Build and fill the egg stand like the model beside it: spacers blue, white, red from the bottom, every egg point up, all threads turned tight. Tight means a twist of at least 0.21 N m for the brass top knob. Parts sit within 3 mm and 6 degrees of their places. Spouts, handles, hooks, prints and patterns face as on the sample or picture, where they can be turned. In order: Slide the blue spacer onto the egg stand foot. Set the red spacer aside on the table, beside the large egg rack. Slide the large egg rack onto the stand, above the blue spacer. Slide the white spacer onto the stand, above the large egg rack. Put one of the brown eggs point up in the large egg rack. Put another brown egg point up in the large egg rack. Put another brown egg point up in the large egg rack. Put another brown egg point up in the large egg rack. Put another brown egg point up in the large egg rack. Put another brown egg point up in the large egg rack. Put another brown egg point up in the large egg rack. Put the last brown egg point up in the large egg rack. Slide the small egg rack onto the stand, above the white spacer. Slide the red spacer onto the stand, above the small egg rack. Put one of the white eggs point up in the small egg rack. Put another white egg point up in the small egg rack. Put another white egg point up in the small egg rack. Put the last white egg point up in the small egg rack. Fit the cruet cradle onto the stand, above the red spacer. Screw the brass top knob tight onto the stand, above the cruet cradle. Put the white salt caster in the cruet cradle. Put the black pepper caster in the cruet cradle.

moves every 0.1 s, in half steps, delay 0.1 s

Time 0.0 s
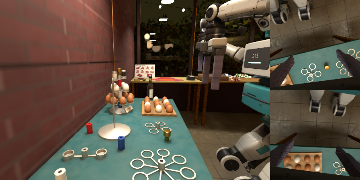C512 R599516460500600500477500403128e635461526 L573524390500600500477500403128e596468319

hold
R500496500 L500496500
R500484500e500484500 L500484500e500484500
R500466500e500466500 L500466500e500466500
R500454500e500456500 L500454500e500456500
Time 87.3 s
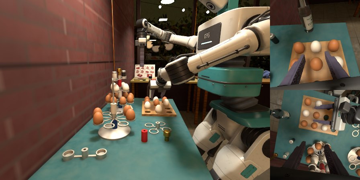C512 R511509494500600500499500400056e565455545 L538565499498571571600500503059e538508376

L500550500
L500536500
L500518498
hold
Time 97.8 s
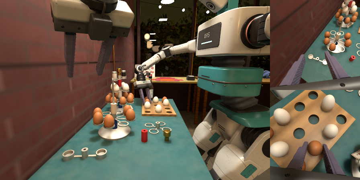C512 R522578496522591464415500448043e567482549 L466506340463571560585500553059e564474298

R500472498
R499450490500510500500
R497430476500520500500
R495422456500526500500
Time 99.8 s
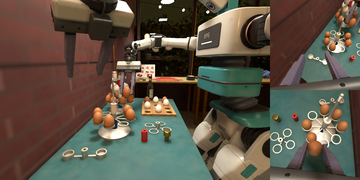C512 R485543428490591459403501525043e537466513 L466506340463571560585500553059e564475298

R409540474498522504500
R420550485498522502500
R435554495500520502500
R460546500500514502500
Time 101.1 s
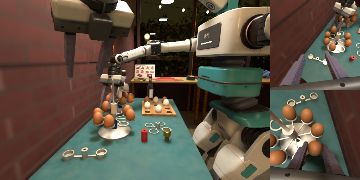C512 R460559421480590462412500547043e531480491 L466506340463571560585500553059e564475298

R500518500
R500510500
hold
hold
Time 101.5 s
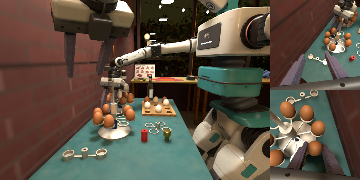C512 R460563421480591462412500547043e531482491 L466506340463571560585500553059e564475298

R500500500500500500516
hold
hold
hold
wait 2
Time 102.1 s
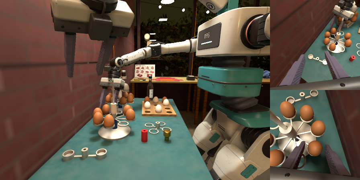C512 R460563421480591462412500547059e531482490 L466506340463571560585500553059e564475298

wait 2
R500488500
R500472500
R502450502500498500500
R506434503502496500500
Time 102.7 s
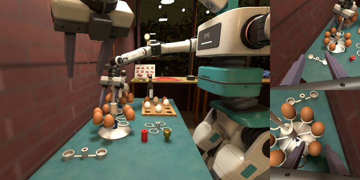C512 R460560421480590462412500547059e531481491 L466506340463571560585500553059e564475298

R519420512504488498500
R537414524506480497500e506440536
R555424538508472497500
R572442550509468495500
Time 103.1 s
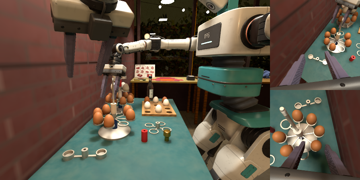C512 R465543424484592463408500540059e532470497 L466506340463571560585500553059e564475298

R583464559509466495500
R586480565510466497500
R586494569508466497500
R586502571506466497500
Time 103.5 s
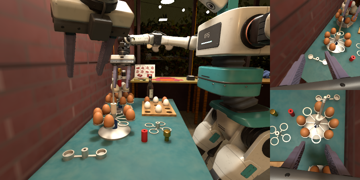C512 R482534436494594467401499516059e537462513 L466506340463571560585500553059e564475298

R587510573506466497500
R585514573506468497500
R581520574504468498500
R579524574502468498500e553510564
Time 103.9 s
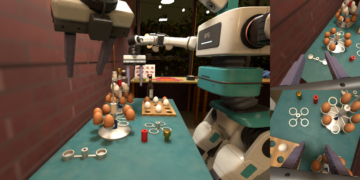C512 R500535452502596471400499491059e547462529 L466506340463571560585500553059e564475298

R579528574502470498500e555510558
R576528572500472498500
R577532574500472498500
R575534574500472498500
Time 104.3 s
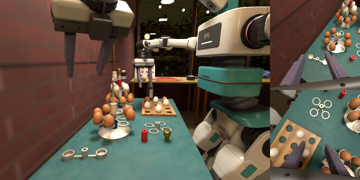C512 R517541468508596472405499469059e560465544 L466506340463571560585500553059e564475298

R573534574498474496500
R571536575498474496500
R569538575495474494500
R568538573495476494500
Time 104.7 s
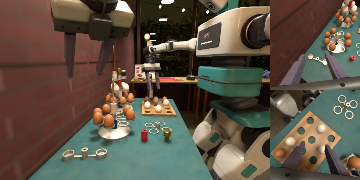C512 R534548484515595473413499450059e577471554 L466506340463571560585500553059e564475298

R567540575495476494500
R565540575493476493500
R558538570493478493500
R551534561495482492500
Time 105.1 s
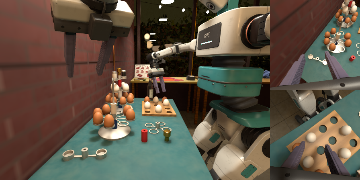C512 R548557501524593471424499435059e593475560 L466506340463571560585500553059e564475298

R537526544497486494500
R521516528498492496500
R509508513
R502502504
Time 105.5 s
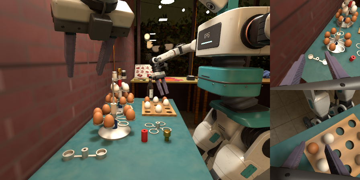C512 R557563511530591471431500428059e600476561 L466506340463571560585500553059e564475298

hold
hold
R498514498
R500528498
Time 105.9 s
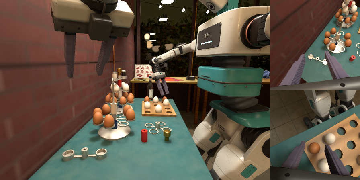C512 R557563512531591471431500427059e600476561 L466506340463571560585500553059e564475298

R500546500
R498558498
R500552500
R500534500
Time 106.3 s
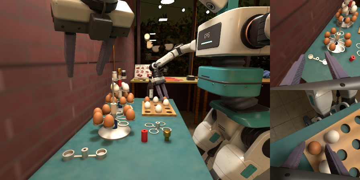C512 R557574511531590471431500427059e596477560 L466506340463571560585500553059e564475298

R500516500
hold
hold
R500500500
R500500500500500500481
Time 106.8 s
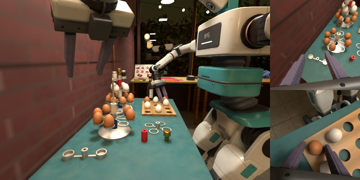C512 R557577511531591471431500428059e594478560 L466506340463571560585500553059e564475298

hold
hold
hold
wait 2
R500488500
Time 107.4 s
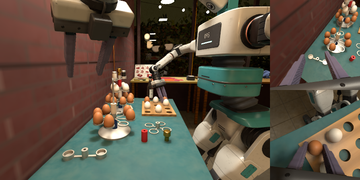C512 R557577511531591471431500427043e594478560 L466506340463571560585500553059e564475298

R500472498
R493448489500508500500
R483428478500518500500
R471426459500526500500
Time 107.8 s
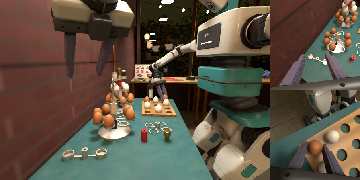C512 R556571510530591470429500429043e597477560 L466506340463571560585500553059e564475298

R459432440500532500500
R452444427500536500500e467486496 Le500500498
R447454419498536500500e455484493 Le500500498
R445462418498536500500e448488488
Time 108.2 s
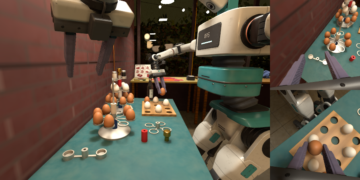C512 R548556498522591464415500447043e595475560 L466506340463571560585500553059e564475298

R444466416500538500500e444488484
R444470414500538500500e439482481
R444474412498536500500
R442476412498536500500
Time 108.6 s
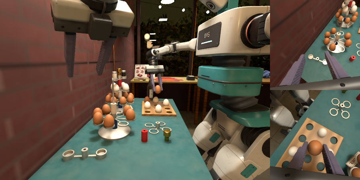C512 R536549480511591460404500473043e582472557 L466506340463571560585500553059e564475298

R442478412498538500500
R442482410498538500500
R442484410500536502500
R442484410500536502500e427478442
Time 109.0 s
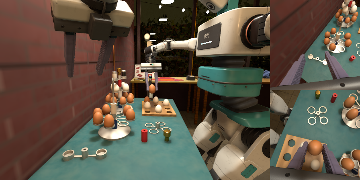C512 R523544460500591458400501501043e566468548 L466506340463571560585500553059e564475298

R444486410498536500500e430474433
R444490412498536500500
R444490412500536502500
R444490410500536502500
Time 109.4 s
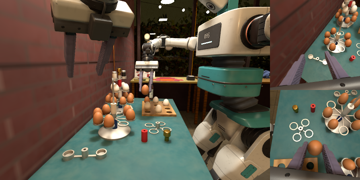C512 R511542440489591460404501527043e549463533 L466506340463571560585500553059e564475298

R444494410498536502500
R446498409498536502500
R448502409498538502500e460490396
R448508411500538502500e468494391
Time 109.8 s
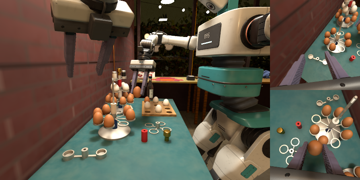C512 R499540419479591464414500552043e538460512 L466506340463571560585500553059e564475298

R448514413500536502500e475506388
R455526417500536500500e484516389
R459540424498536502500
R470556443498532502500
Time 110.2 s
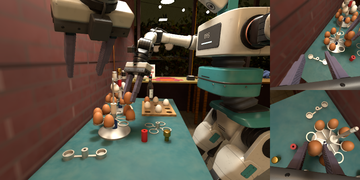C512 R489544400470591472432500573043e532461487 L466506340463571560585500553059e564475298

R480568466500524502500
R488556485500514502500
R494536497500506502500
R496518502
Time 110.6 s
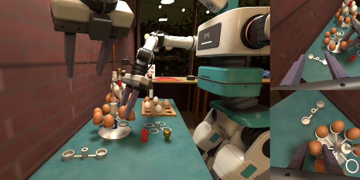C512 R485556390465591477446500584043e531469472 L466506340463571560585500553059e564475298

R498506504500502500500
hold
hold
hold
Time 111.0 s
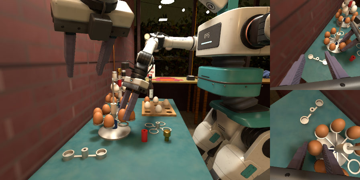C512 R484559391464591478448500585043e531471472 L466506340463571560585500553059e564475298

hold
R500508500
R500518500
R502522500
R502518500
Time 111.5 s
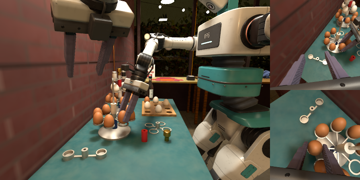C512 R484561391464591478448500585043e531472472 L466506340463571560585500553059e564475298

R500510500
hold
hold
R500500500500500500516
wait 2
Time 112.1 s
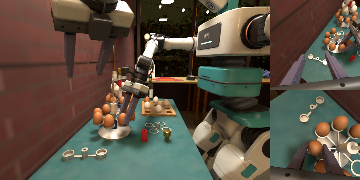C512 R484563391464591478448500585043e531473471 L466506340463571560585500553059e564475298

hold
hold
hold
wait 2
R500486500
